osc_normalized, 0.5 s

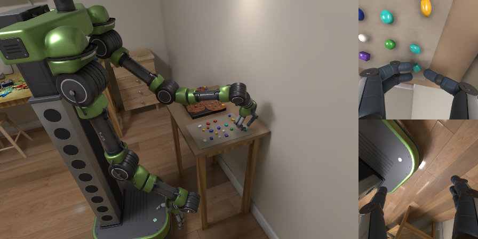R 257 -248 456, -29 8 -95, 73 -63 -28, 126, tips 0 -75 146, 12 74 147, -12 74 147. L 717 -35 802, -1 0 -100, 94 34 -1, 18, tips 0 18 129, 12 -17 130, -12 -17 130. Base. Camera 329 -868 1505, 5 81 -58, 99 -12 -9

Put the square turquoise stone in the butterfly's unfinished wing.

[0.000, 0.000, 0.000, 0.000, 0.000, 0.000, -1.00, 0.000, 0.000, 0.000, 0.000, 0.000, 0.000, 0.000, 0.000, 0.000, 0.005, -0.002, -0.004, 0.003, -0.015, 0.001, 0.71, 0.000, 0.000, 0.000, 0.000, 0.000, 0.000, 0.000, 0.000, 0.000, 0.000, 0.000, 0.000]
